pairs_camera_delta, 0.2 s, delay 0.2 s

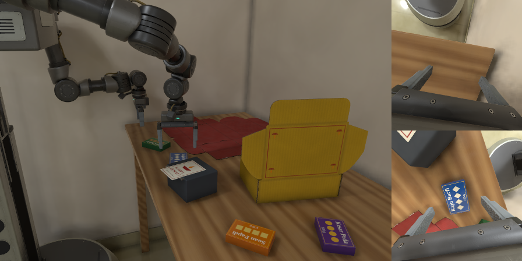R -64 50 1037, 0 94 34, -100 2 -6, 110. L -273 -50 1430, 0 94 34, -28 -32 90, 110. Base. Camera 475, 0 -94 -34

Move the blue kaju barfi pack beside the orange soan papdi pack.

R: position x=+3 y=+41 z=+19 rotation rx=-0.3 ry=+0.3 rz=+0.6 grip=-12 | L: position x=+0 y=+0 z=+0
